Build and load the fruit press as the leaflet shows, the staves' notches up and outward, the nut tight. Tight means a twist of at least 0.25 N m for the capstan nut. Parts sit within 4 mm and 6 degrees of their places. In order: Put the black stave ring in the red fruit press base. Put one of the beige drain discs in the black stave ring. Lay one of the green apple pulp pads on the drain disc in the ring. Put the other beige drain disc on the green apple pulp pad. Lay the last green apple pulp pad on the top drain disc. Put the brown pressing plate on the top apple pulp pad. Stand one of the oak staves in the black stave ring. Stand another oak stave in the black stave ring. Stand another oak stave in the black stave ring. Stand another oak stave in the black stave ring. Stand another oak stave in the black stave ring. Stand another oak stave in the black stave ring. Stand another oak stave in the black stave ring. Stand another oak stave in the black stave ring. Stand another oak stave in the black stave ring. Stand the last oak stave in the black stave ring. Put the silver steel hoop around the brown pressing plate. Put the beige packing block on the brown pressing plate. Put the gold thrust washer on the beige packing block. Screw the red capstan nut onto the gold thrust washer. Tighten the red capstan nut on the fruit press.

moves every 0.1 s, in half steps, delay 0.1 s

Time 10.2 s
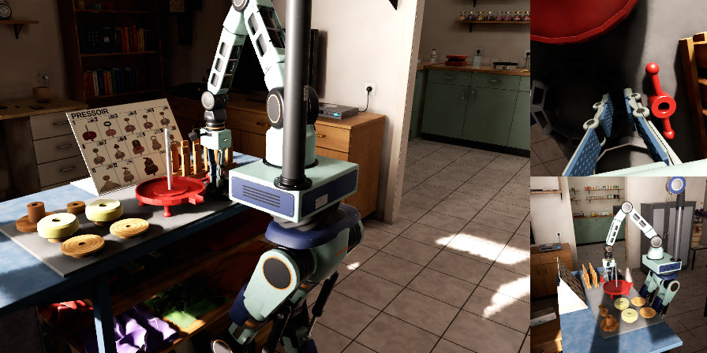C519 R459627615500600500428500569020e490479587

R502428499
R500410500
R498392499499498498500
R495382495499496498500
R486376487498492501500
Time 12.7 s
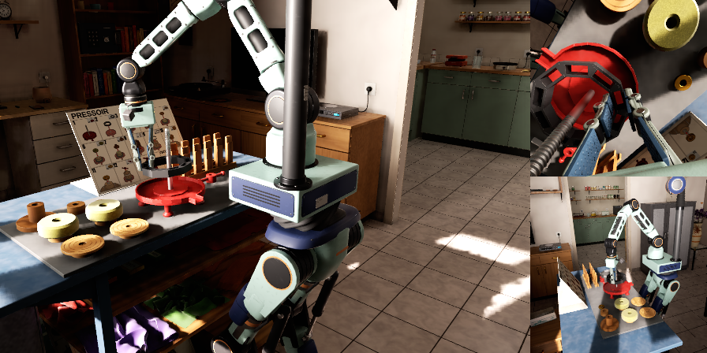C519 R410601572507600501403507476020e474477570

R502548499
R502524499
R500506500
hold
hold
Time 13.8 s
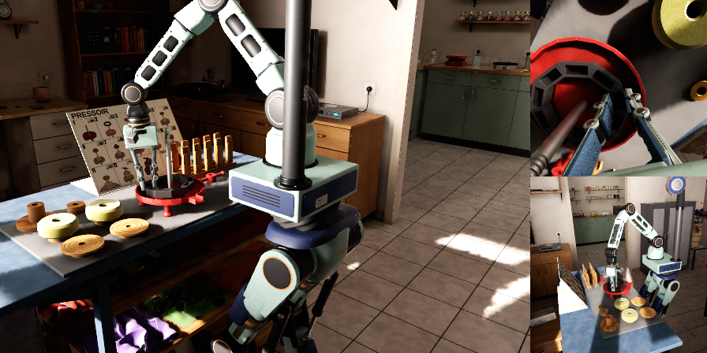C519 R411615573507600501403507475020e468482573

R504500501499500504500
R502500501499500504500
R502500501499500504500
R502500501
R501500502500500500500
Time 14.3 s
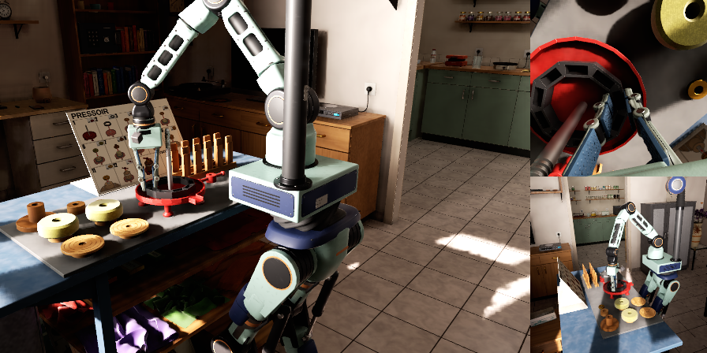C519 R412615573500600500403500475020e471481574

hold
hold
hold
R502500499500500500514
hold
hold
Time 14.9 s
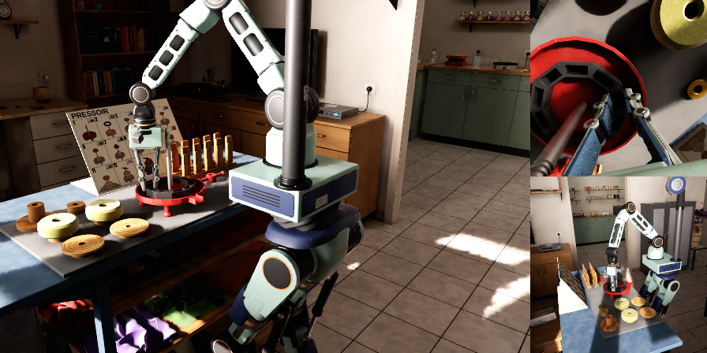C519 R412616573500600500403500475020e471481574

hold
hold
hold
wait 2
R500478500
R498458492502500501540
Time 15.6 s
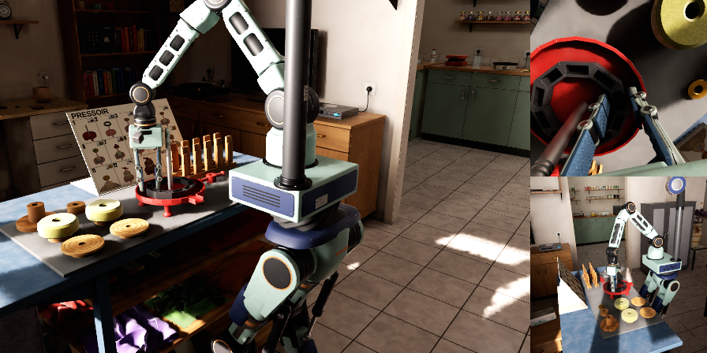C519 R412615573500600499403500475035e471481574

R497462457517504504540
R497480416533510506540e483464395
R494490398539512508540e471474381
R495498400539512508540
R495502400539512506540
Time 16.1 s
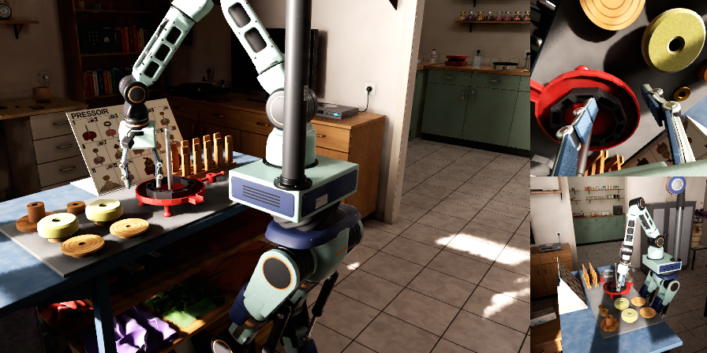C519 R411608556496597523402500482083e470473555

R497502391541514506531
R497500385545514505500
R496502387544512503500
R497510410536510503500
R500526446521506503500
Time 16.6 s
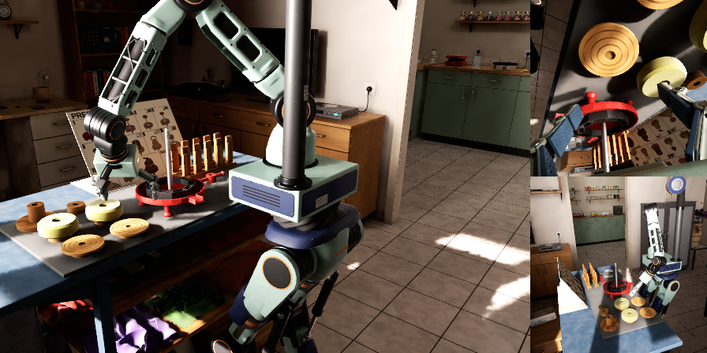C519 R410609527497580559400500494121e456481523

R500530484506502500500
R499518498
hold
R502500499500500500500
R500500500
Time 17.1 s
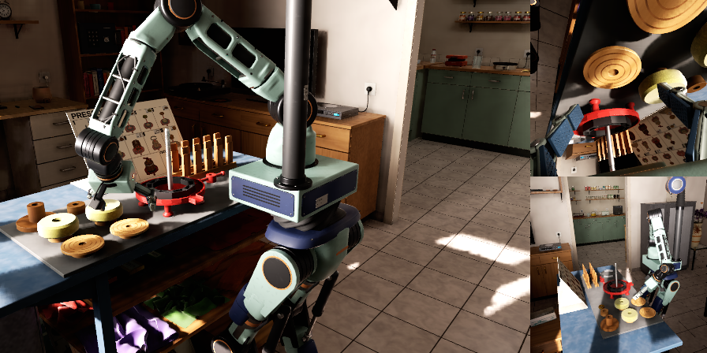C519 R410613523497577564400500496121e451489514

hold
R500508500
R499526502
R499540502
R499544502
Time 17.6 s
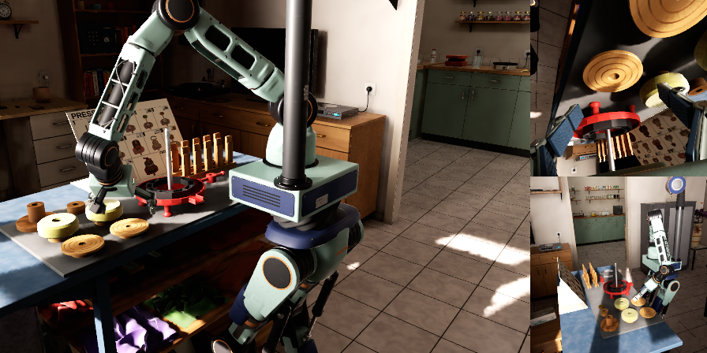C519 R410617523498576565400500496121e450491514

R500540500
R500534500
R500524500
R500510500
hold
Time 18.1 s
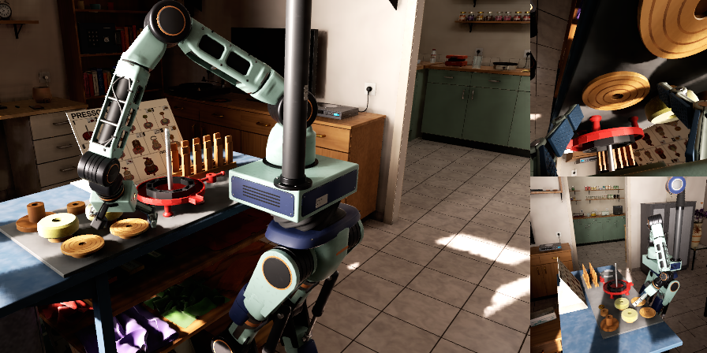C519 R410626524498576565400500496121e445498511

R500500500498500501464
hold
R500500500500500500500
hold
hold
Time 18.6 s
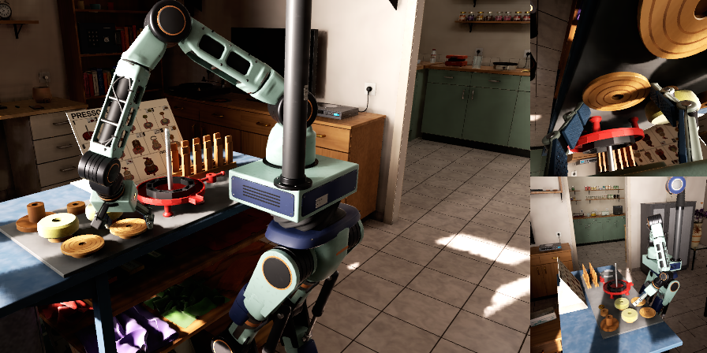C519 R410626524497577564400500496099e445498512

hold
hold
hold
R500478500
R500452500
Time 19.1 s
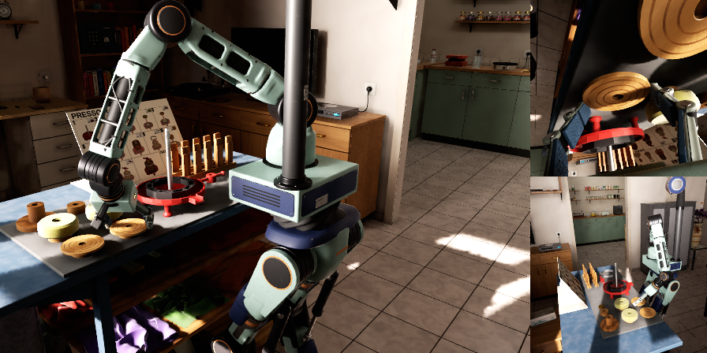C519 R410625524498577564400500496098e445498511

R502422501
R501402504
R504390514502504499500
R508386525502508499500
R512388540499512498500
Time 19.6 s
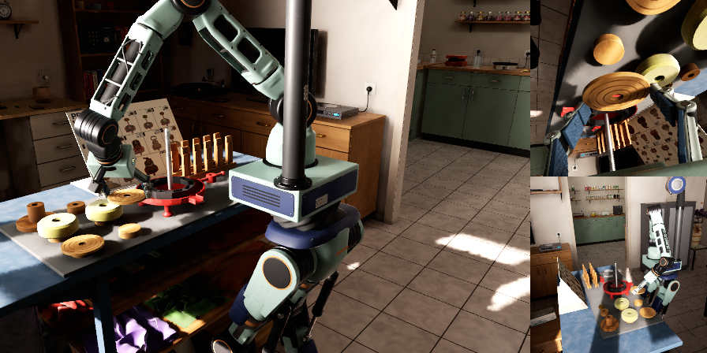C519 R410601525498577564400499497098e456483517

R519394557499518498500
R523406574502522499500
R526418586502524499500
R531430595501526498500
R532440601502528499500
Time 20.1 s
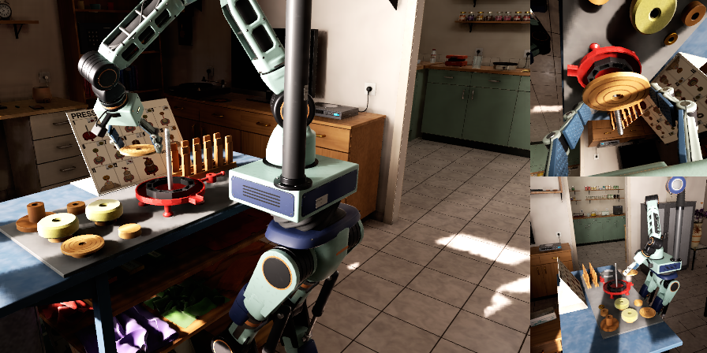C519 R416575544509577563401500515098e473469528

R533444605502530499500
R533448605502530499500
R533458603502530499500
R528472592502526499500
R516504556502514499500
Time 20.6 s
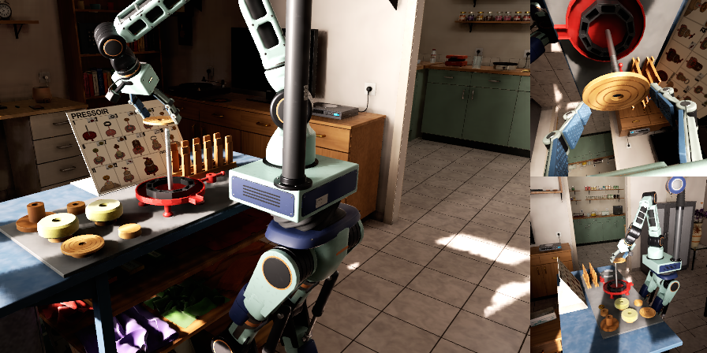C519 R425561572527577558409500542098e483464536

R507528521
R500526500502500499500
hold
hold
R500500500
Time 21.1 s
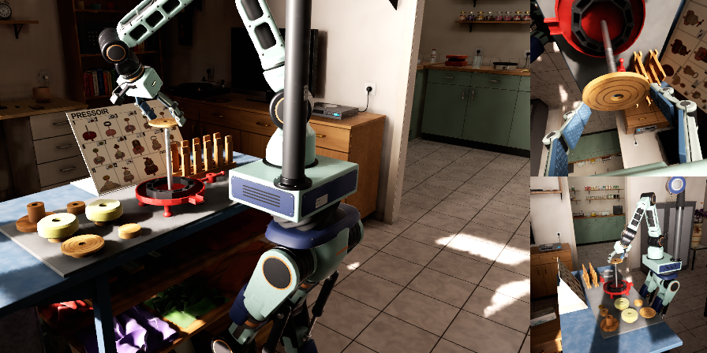C519 R427565577529577557411500546098e481465539

R500502500
R501510502
R501516504
R501520504
R500522500
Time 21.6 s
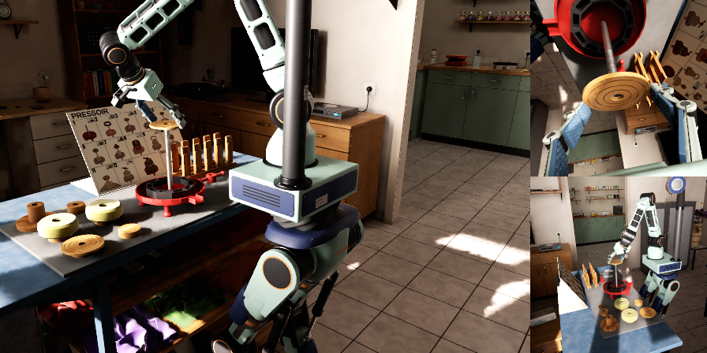C519 R427567577529577557411500546098e480465539

R500522500
R500524500
R500534500
R500544500
R498560501
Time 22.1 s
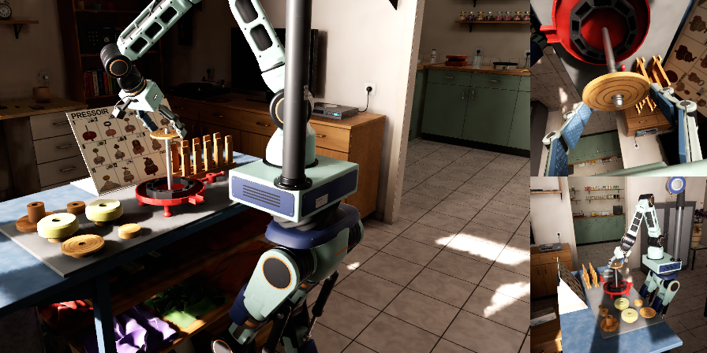C519 R427575577529577557411500546098e476467539

R500576500
R500584500
R500582500
R499580498
R498580499
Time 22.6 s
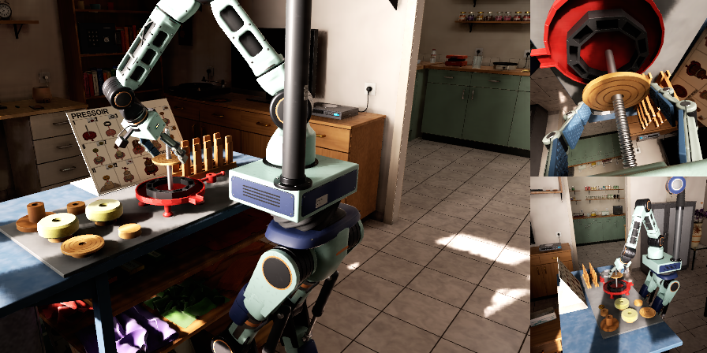C519 R427596578530576557411500546098e464474540

R498568499
R500554500
R502538499
R500528500
R500514500
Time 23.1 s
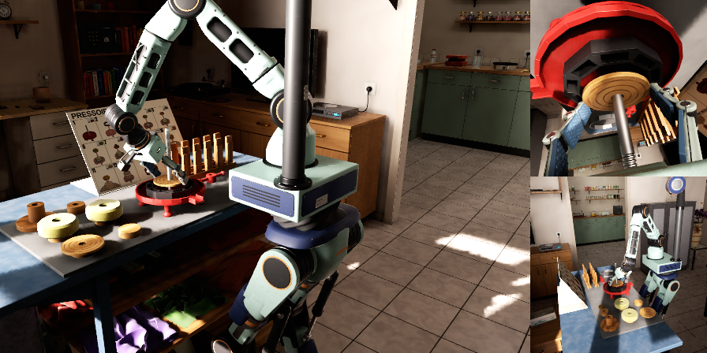C519 R427612577529577557411500546098e454483541

R500504500
hold
hold
R500502500500500500520
hold
hold
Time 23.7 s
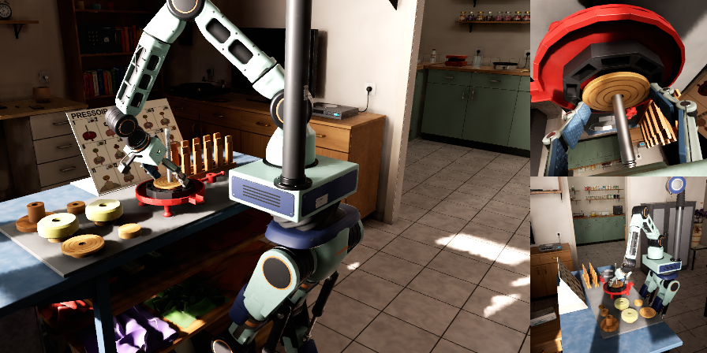C519 R427613577530577557411501546098e453484541

hold
hold
hold
hold
hold
R493484487
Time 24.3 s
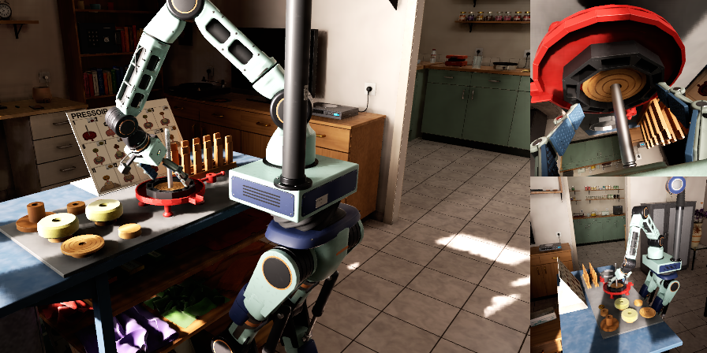C519 R427613577530577557411500546118e453484541

R487468474
R483458467
R481456466
R465462461500494500500
R447472456500486500500
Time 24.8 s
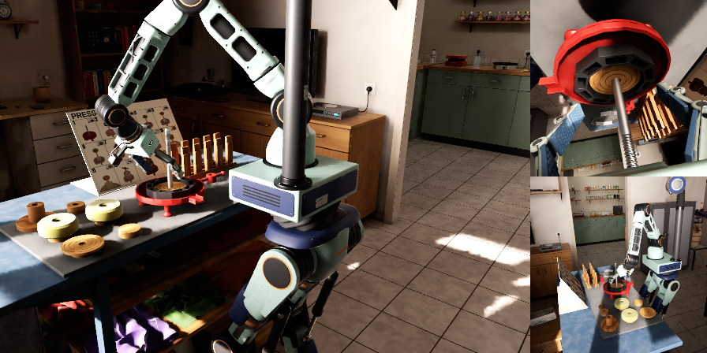C519 R423603570529577557411500545118e456481538

R426488445502480499500
R413502436502476499503
R406508431500472500500
R406508431500472500500
R411508434500474500500
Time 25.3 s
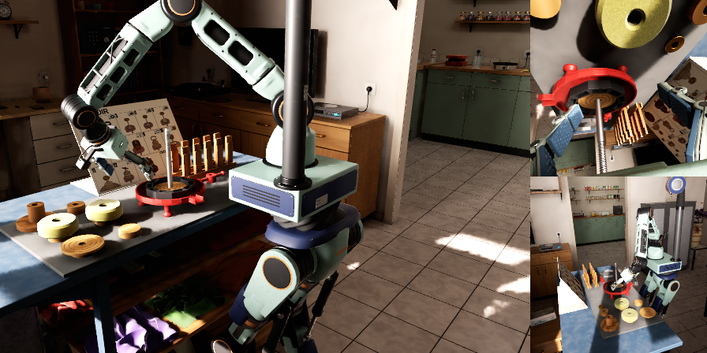C519 R400602554516577562403501525121e451486531

R421512442501476502500
R451522463501484502500
R479530485
R493522498
R498508501
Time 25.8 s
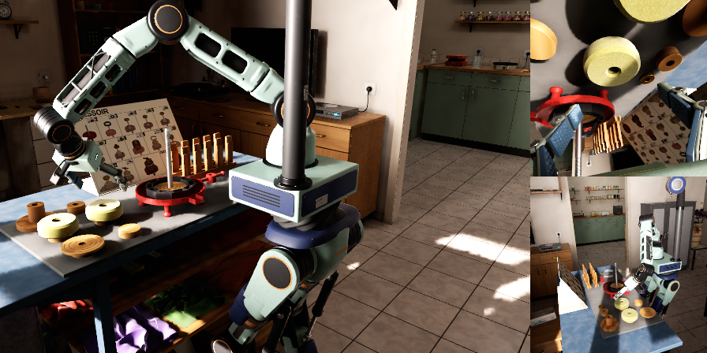C519 R386607543508576564401501512121e443497524

hold
hold
R501520502
R500542500
R500554500
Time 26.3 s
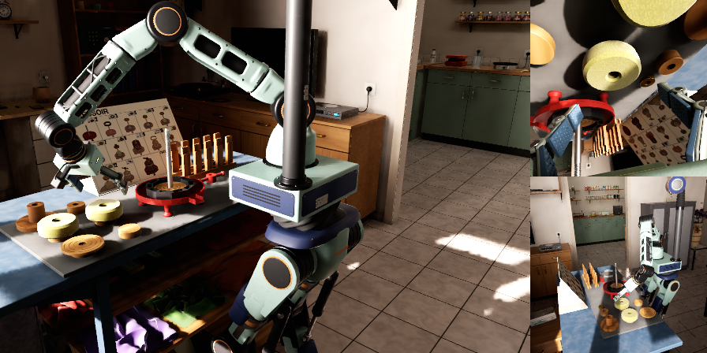C519 R387611543508576564401500511121e442498524

R500552500
R500544500
R499532498
R500516500
R500504500
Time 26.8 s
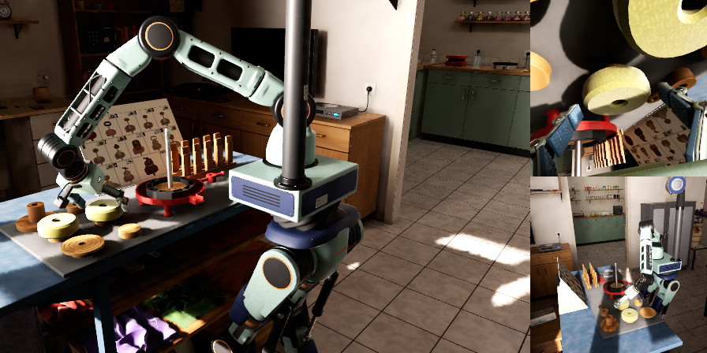C519 R386622543508576564401500512121e438506523

hold
R500500500500498500463
hold
hold
hold
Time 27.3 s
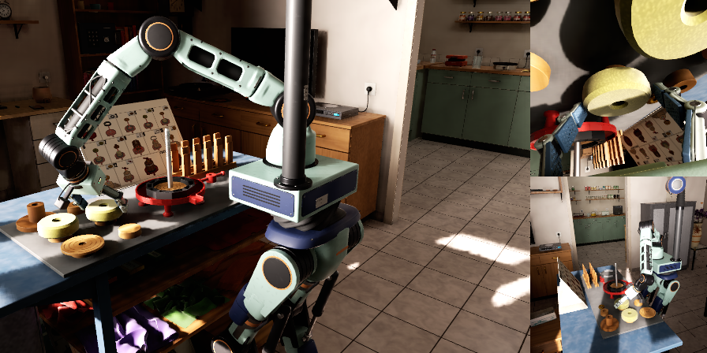C519 R386622543507576564401500511104e438506522

hold
hold
hold
hold
R500478500
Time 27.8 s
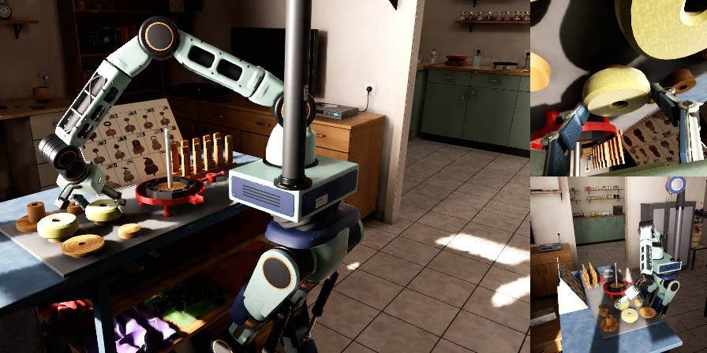C519 R386622543507576564401500511101e438506522

R500452500
R500420500
R500400500500502500500
R502386501
R505380505500502500500
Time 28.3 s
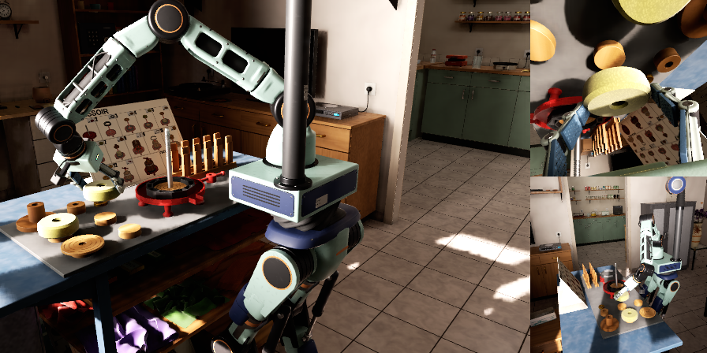C519 R386604543507577564401500511101e443496524

R515380511500504500500
R526384520502508499500
R543394536502512499500
R556408549500516500500
R572428564499520498500
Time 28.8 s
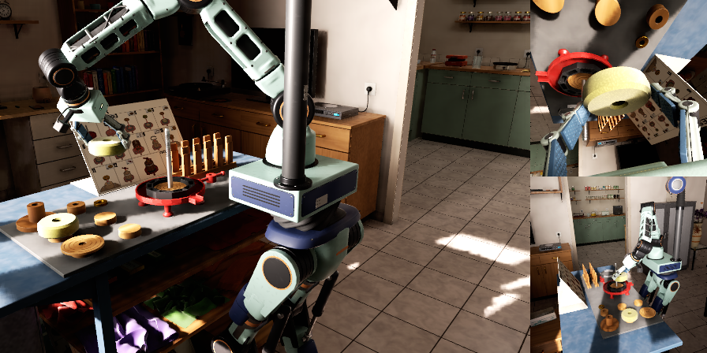C519 R394573549511577563402499517101e458479529

R582448570501522498500
R587462574501524498500
R590472576502524499500
R588476576502524499500
R577482565499520498500
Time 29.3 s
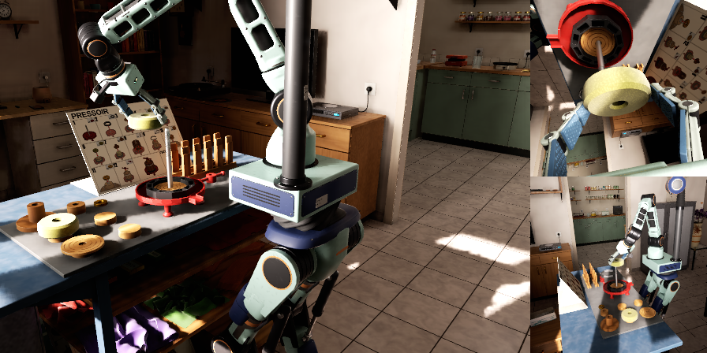C519 R417561569523577560407499537101e476467536

R555498546499514498500
R529516524502508499500
R508516508502504499500
hold
R500498500
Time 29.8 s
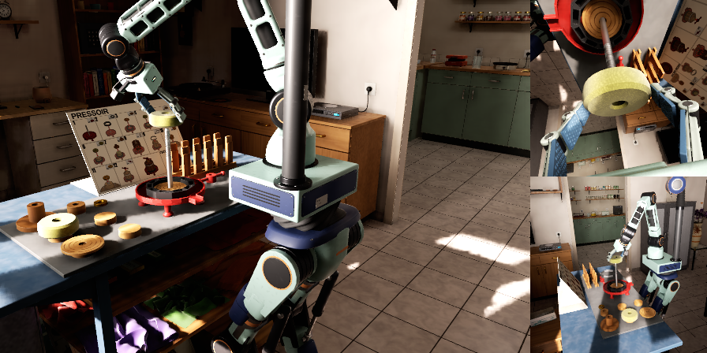C519 R427562577529576557411500546101e483464538

hold
hold
hold
R500508500
R500518500
R498522501
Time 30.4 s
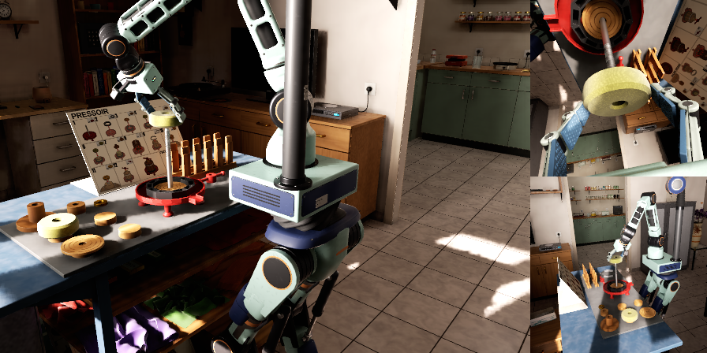C519 R427563577529577557411500546101e482464538

R499522498
R499522498
R500524500
R500540500
R500558500
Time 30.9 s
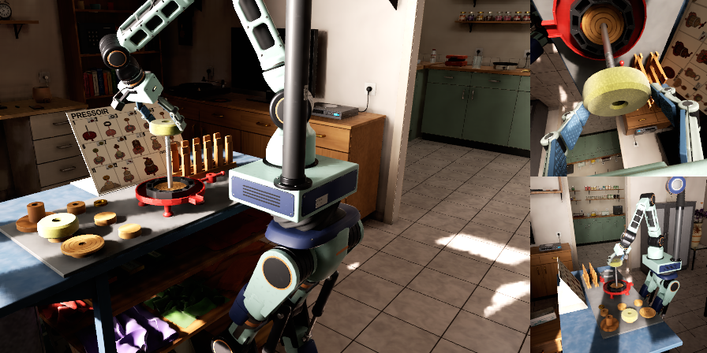C519 R427569577529577557411500546101e479466539

R500572500
R498578501
R499580498
R499582498
R499584498
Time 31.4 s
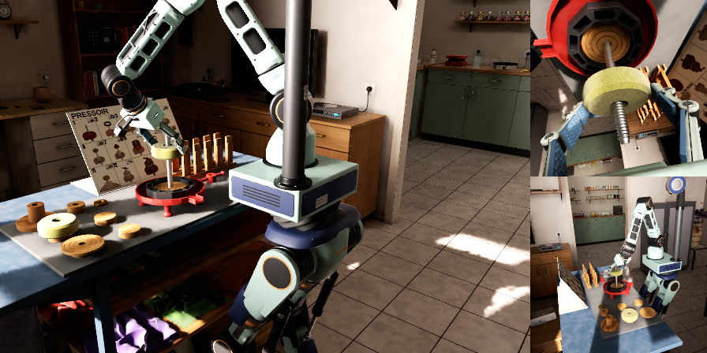C519 R427589578530576557411500546101e467472540

R498578499
R500566500
R500552500
R501538498
R499528498
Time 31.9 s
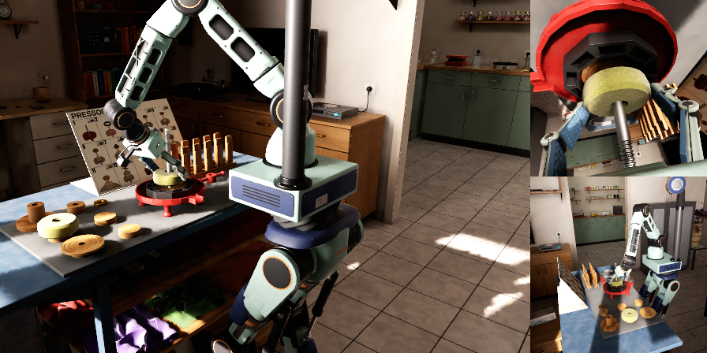C519 R427609577530576557411500546101e455482540

R500514500
hold
hold
R500504500500500500517
hold
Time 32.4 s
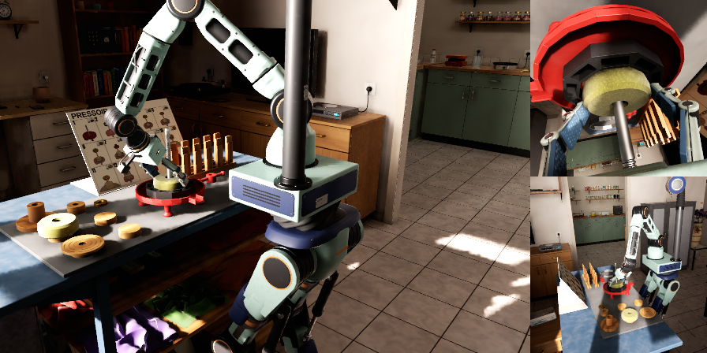C519 R427612577530576557411500546101e453484540

hold
hold
hold
hold
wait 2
R493482487
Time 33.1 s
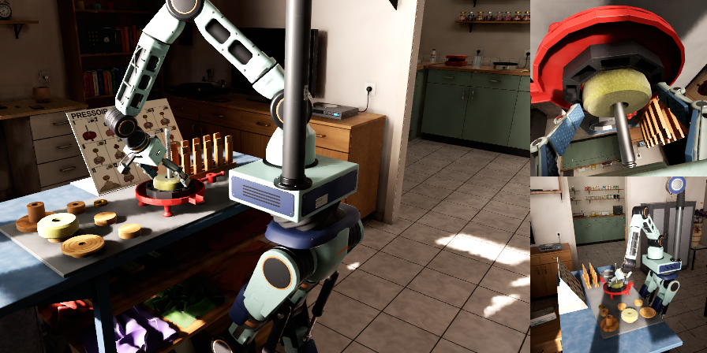C519 R427613577530576557411500546118e453485540

R487462472
R485452465
R482452461500498500500
R471468444500490500500
R460484417500480500500
